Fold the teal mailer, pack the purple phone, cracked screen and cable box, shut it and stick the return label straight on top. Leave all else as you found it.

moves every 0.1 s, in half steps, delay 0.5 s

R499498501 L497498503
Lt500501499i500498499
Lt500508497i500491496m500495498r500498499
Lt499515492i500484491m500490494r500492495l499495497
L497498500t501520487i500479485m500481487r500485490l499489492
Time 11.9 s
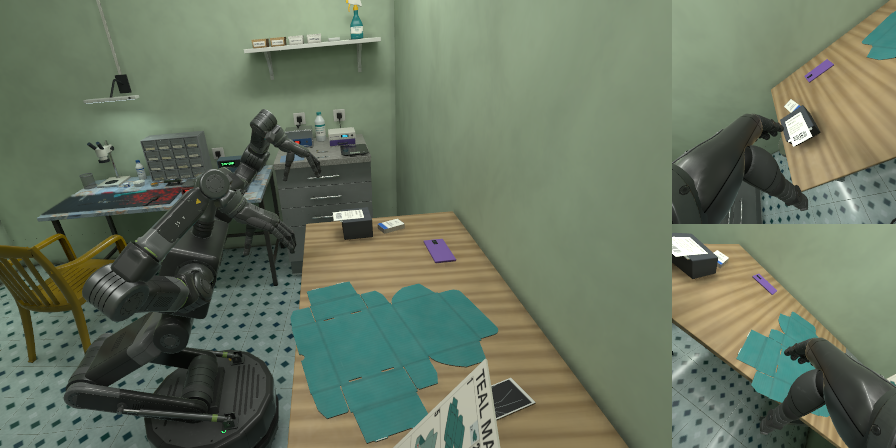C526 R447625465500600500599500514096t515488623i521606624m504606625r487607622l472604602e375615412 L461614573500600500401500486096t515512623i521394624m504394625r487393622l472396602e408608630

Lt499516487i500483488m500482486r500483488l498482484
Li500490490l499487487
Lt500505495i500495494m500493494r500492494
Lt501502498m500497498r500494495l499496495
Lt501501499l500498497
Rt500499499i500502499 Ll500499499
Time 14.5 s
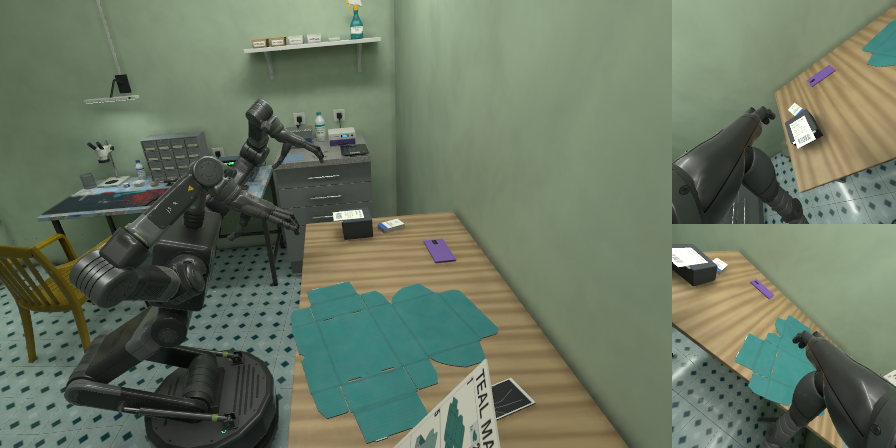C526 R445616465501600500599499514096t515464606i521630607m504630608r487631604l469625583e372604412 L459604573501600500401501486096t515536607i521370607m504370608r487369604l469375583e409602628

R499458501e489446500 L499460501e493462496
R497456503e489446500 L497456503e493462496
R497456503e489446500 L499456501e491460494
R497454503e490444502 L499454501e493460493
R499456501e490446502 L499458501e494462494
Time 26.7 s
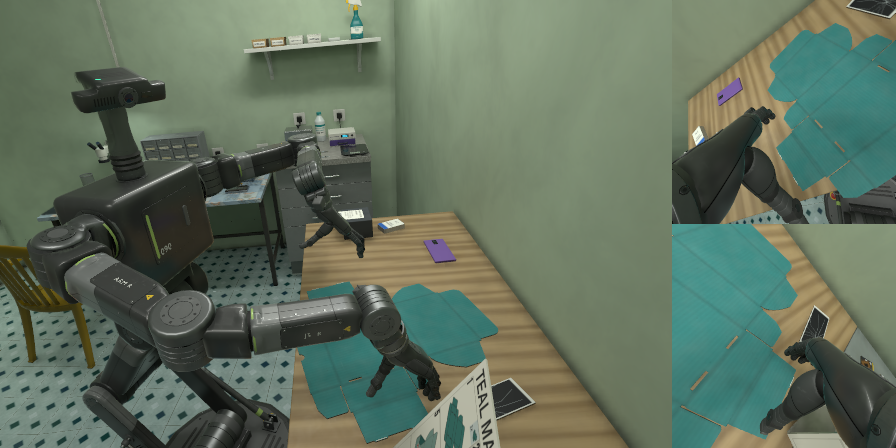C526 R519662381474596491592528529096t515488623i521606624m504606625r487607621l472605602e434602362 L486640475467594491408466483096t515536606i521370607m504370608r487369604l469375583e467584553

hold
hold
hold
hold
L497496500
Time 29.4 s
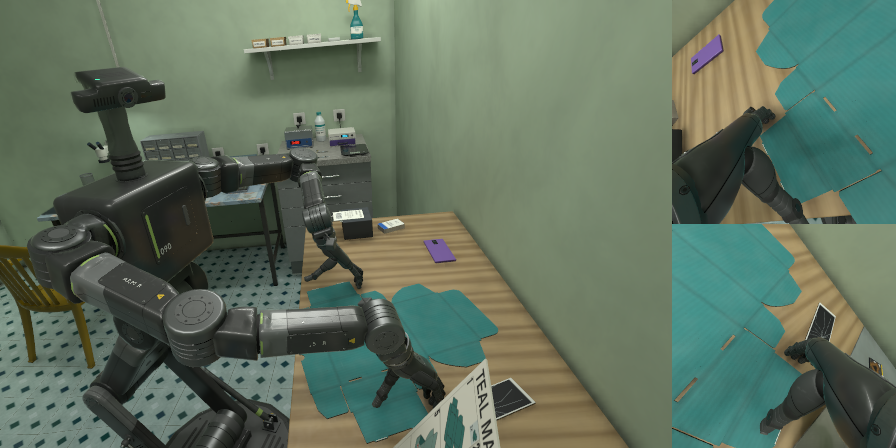C526 R522670381475596492592527529096t515488623i521606624m504609625r487607621l472605602e436606368 L484670482462592488412460473096t515536606i521370607m504367607r487369604l469375583e464598557

R428502500500514503500m500495501 L469500512499516501500m499504503
R429502501500514503500 L469502512500516503500
R429502501501512504500 L468502513500514503500
R431502500501512504500 L468502513500514503500m500504502
R428502500500514503500m501498501 L468500513500514503500
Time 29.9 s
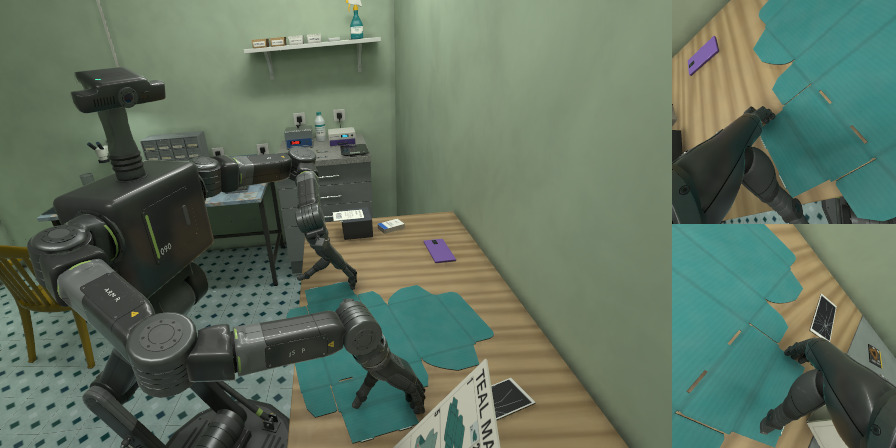C526 R510670381475596493594526523096t515488623i521606624m504608625r487607621l472605602e428606355 L479670483461592491410460480096t515536606i521370607m505368607r487369604l469375583e462598559

R431502500500514503500 L469500512499514504500m499504502
R432502501500512503500e458496468 L473500510
R436502500500510503500m500499500e464494474 L480502509500504503500
R445502499e470494479 L486502506
R460502501
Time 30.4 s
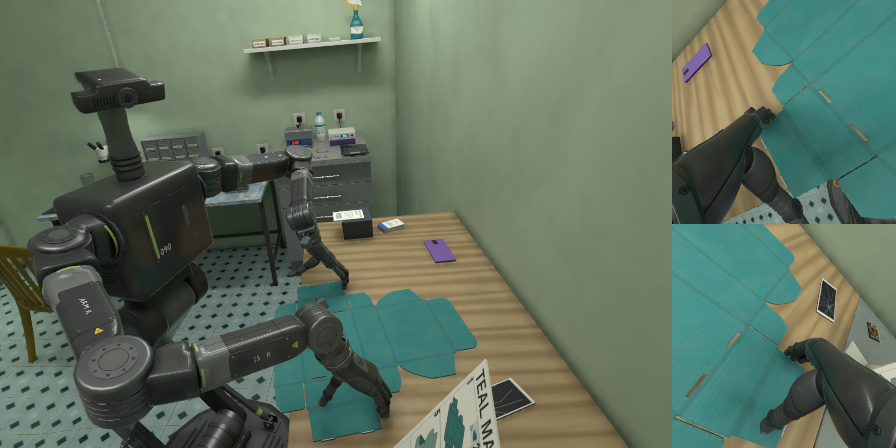C526 R494670381474596496596526512096t515488623i521606624m504605625r487607621l472605602e416605342 L472670487461592496408461492096t515536606i521370607m504370608r487369604l469375583e459598563

R477502500 Lm499502501
Rm500499500 L499500501
R501494499m501500500 L504492501m499501501
R508484500m500500501 L510482501
R513468501 L514468500m500499500
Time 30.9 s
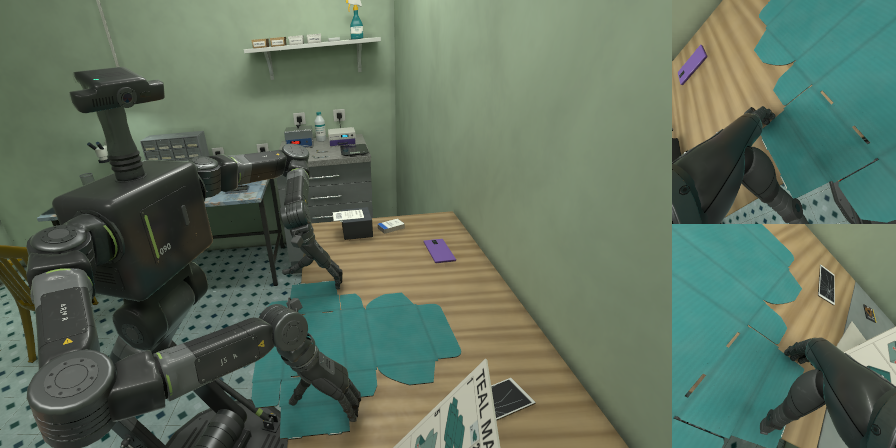C526 R480670382474596498596526504096t515488623i521606624m504605626r487607621l472605602e407605335 L468670489461592498408461497096t515536606i521370607m504371608r487369604l469375583e456597566

R513458501m500501500 L511460500m501498499
R507468501 L506468500
hold
hold
R499498499
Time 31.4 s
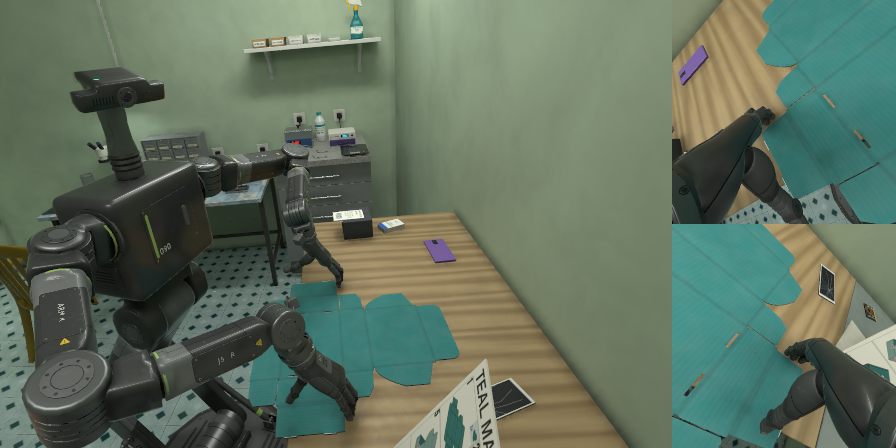C526 R480668382473596499596527504096t515488623i521606624m504606626r487607621l472605602e406604334 L469668489460591498409460497096t515536606i521370607m503372609r487369604l469375583e456596566

hold
hold
hold
L499500501
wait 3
B496498500
B486492499
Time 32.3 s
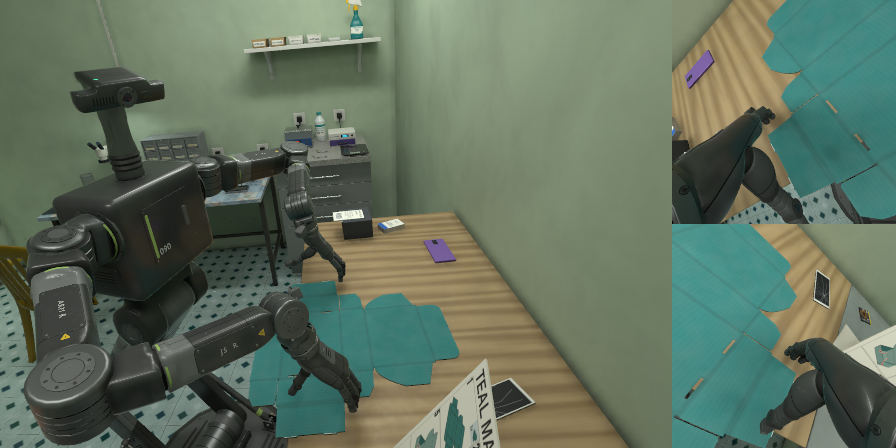C526 R481663382473596498596527504096t515488623i521606624m505607626r487607621l472605602e407602335 L471663489459591498409459497096t515536606i521370607m504370608r487369604l469375583e456594567

B473484498
B464479497
B465480497
B473484498
B487493500
hold
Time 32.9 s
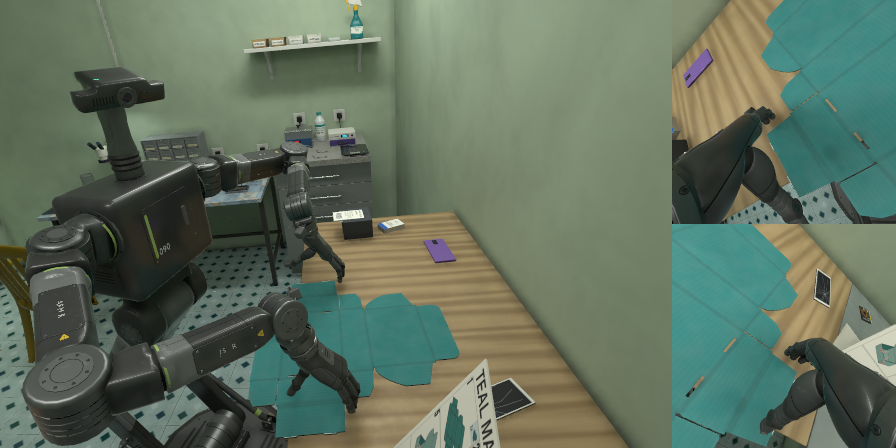C526 R479664381472596498596528504096t515488623i521606624m505607626r487607621l472605602e404602334 L469664489459591498409459497096t515536606i521370607m504370608r487369604l469375583e453594566

hold
hold
hold
hold
hold
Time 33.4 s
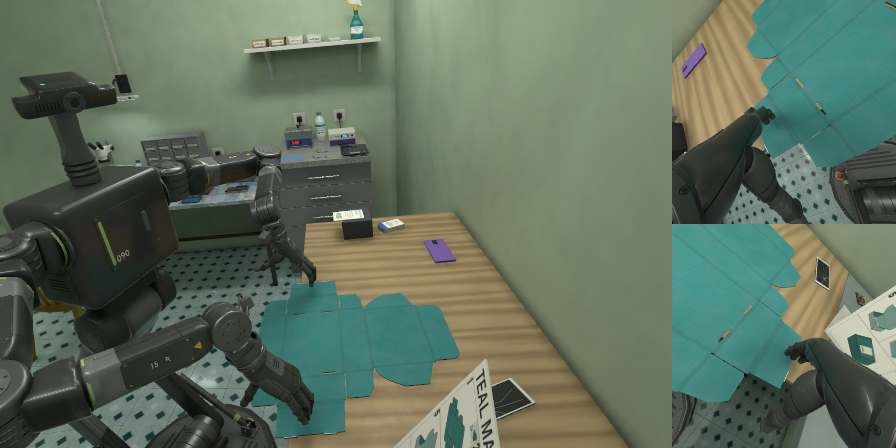C526 R458663376474596499596526503096t515488623i521606624m505607626r487607621l472605602e386602330 L448662483460592499408460497096t515536606i521370607m504370608r487369604l469375583e437595562

hold
hold
hold
hold
R496500541501494493500t500501500i500499500m499498499r500498500l500499501 L517502511498514493500
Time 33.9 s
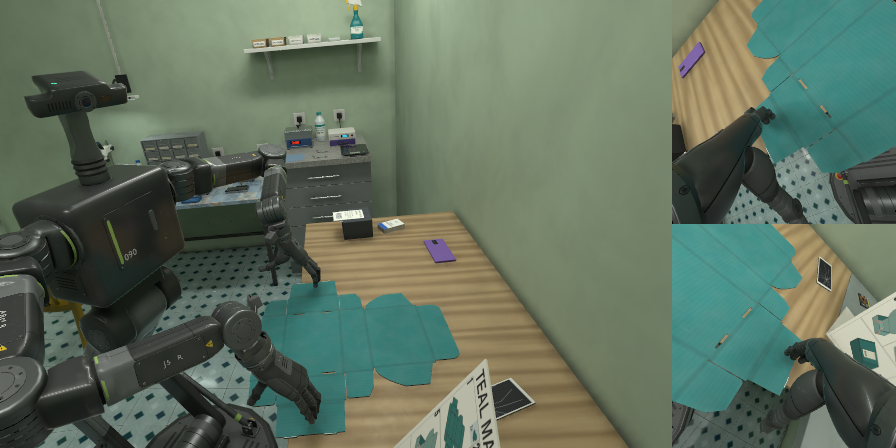C526 R461663377473596499596527503096t515488623i521606624m505607626r487607621l472605602e387602330 L451663484459591498409459497096t515536606i521370607m504370608r487369604l469375583e437594562

R494502584503488489500t500504501m500499500 L537506522496526487500
R493504608503484486500t500512503i500495501m500497500 L547508529496532485500
R493504608503482486500t500501501i500502500m500499501 L549508530496534485500
R493506608504482484500t500496499i500501500m499500500e534520533 L549508528496534485500
R493504605504484484500m500501500e537518536 L547508526496534485500
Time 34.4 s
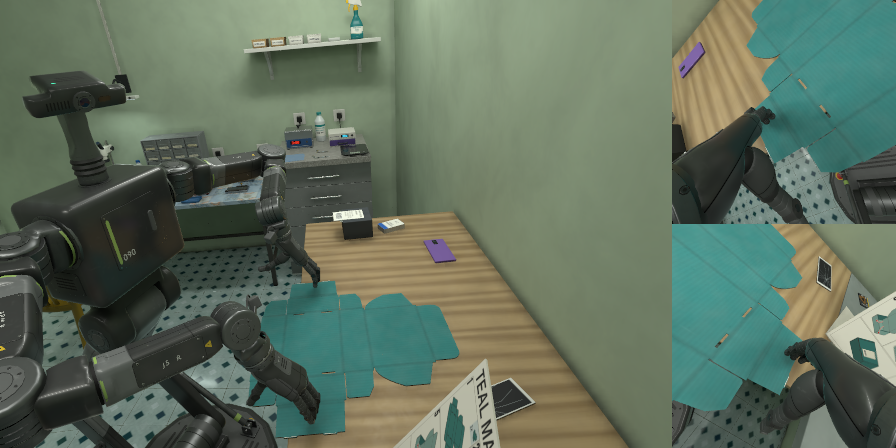C526 R461664377473596499596527503096t515488623i521606624m505607626r487607621l472605602e387602330 L451663484459591498409459497096t515536606i521370607m504370608r487369604l469375583e437595562

R493504605504484484500e537522542 L547508526496534485500
R493506605504484484500e539526546 L549508528494534483500
R495506603504484484500e538526550 L547508526494532483500
R495508601504484484500e535528553 L546510525496532485500
R494512578503488489500 L544508520496534485500
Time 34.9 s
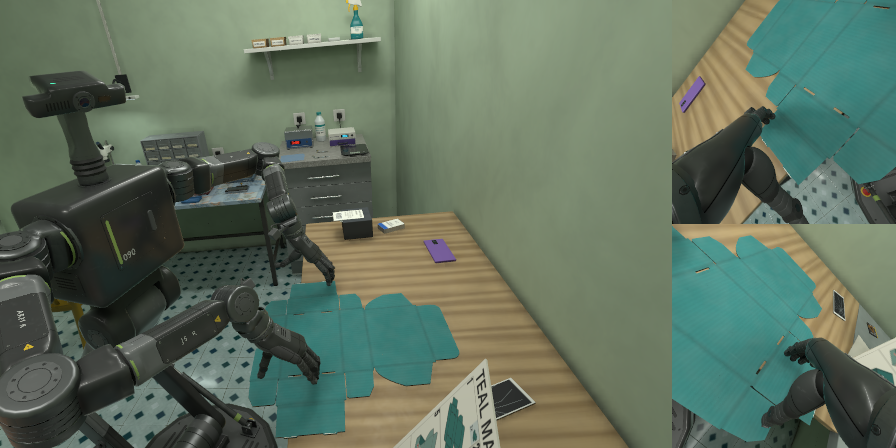C526 R461665401484599498597516517096t515493624i521605624m504604626r487605621l472602603e394607337 L463666491471596504407471524096t515536606i521370607m504370608r487369604l469375583e431594568

R495522551503492491500 L541508518496534487500
R496530524501496496500 L540506513494536492500
R497534509 L538506509494536494500
R499524499 L538506506496536496500
L537508505496538496500
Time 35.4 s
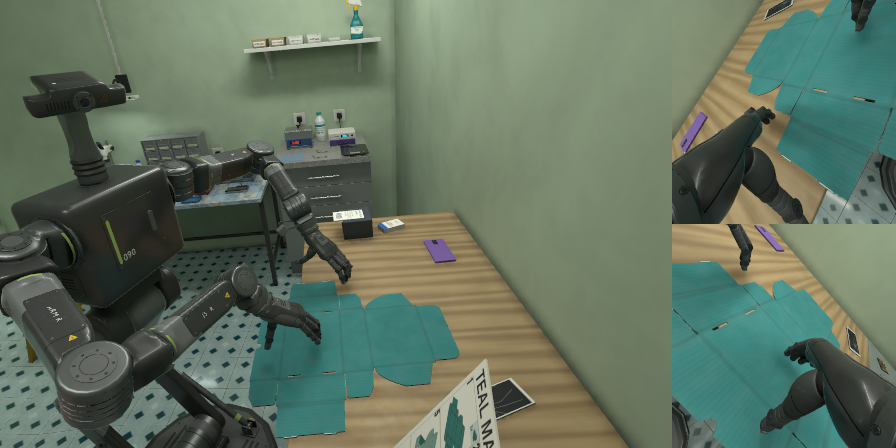C526 R460667428498600499595502530096t515489623i521605624m504605626r487605621l472602603e404613349 L476669498485599507416484551096t515536606i521370607m504370608r487369604l469375583e425593572

Rt500501500i500502499 L535508504496538496500
Rt500509503i500497501m500497501 L534508505496538496500
Rt500518504i500493502m500495501 L534508502496538496500
Ri500491503m500496501 L535506504496538496500
Rt500507501i500496501m500497500 L535506504496536496500
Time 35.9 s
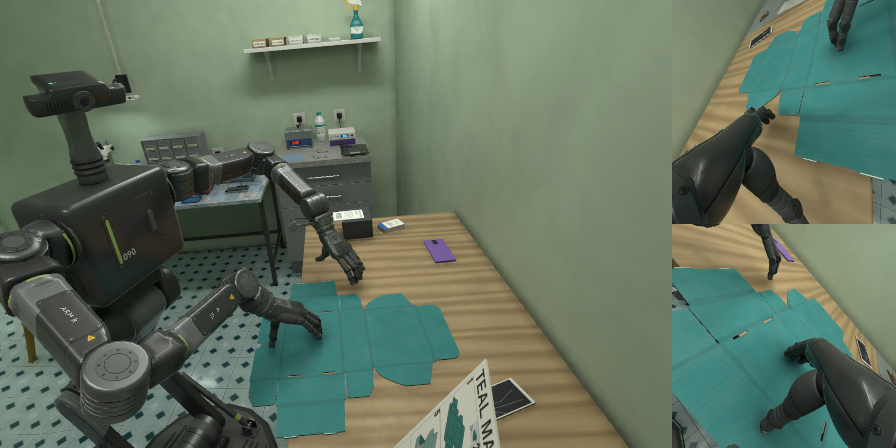C526 R460673435502600500594498534096t515489623i521605624m504604625r487605621l472602603e405618354 L487671501494600505434492575096t515536606i521370607m504370608r487369604l469375583e426593571

R497504497500500500500t501500500i500501500m500499500 L531506502496534496500e528518471
R494506497500500486500t500497499i500503499 L520504500497524497500e521508478
R491506497502500472500t500496499i500504499 L507500498499510499500
R487506496502500463500t500496499m500501500
R487506496502500460500i500504499m500502500
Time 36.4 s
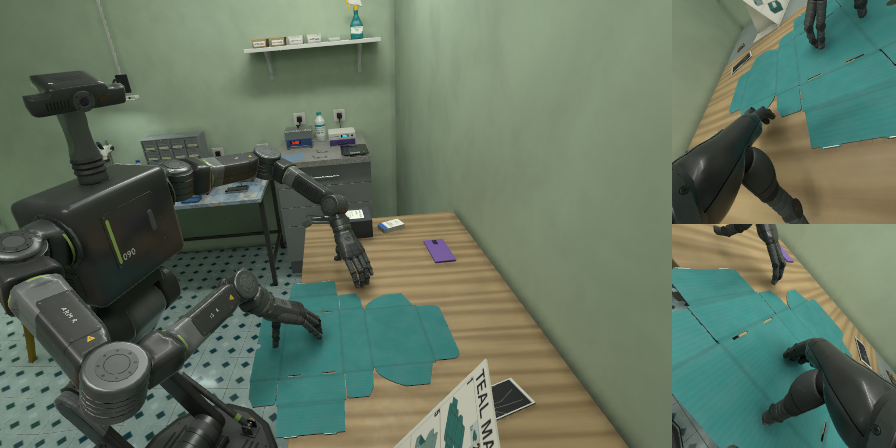C526 R460673435502600500594498534088t515498626i521599626m504604626r487605621l472602603e405618353 L497674502498600502462497593096t515536606i521370607m504370608r487369604l469375583e432597566

R487508496502500460500t500496499e462542491
R489508497502500460500
R489508497502500463500t500496499i500501500
R490508496501500465500 L500498494
R493508496501500476500 L506500465
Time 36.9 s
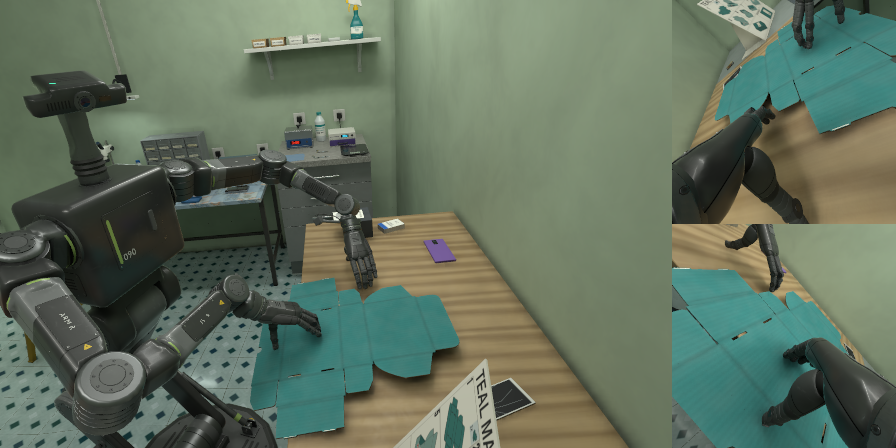C526 R460674435518598501592483534091t515495625i521601626m504602625r487605621l472602603e401623352 L502675503500600500478500598096t515536606i521370607m504370608r487369604l469375583e436599562

Rt500497499 L514502433
L518504412
L520504411
L518504412
L517504419e536504446
